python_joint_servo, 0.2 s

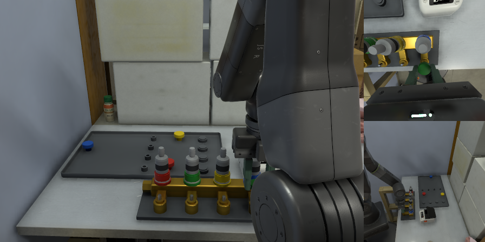R joints 5 21 126 0 33 14, 311 -88 836, 0 0 -100, -33 -94 0, 32. Torso joints 390. Base. Camera -186 249 1228, 87 -30 -39, -33 -94 -1
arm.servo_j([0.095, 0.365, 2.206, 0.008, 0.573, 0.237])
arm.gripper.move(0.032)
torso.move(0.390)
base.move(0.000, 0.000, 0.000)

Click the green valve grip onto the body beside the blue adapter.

arm.servo_j([0.099, 0.383, 2.210, 0.009, 0.551, 0.232])
arm.gripper.move(0.000)
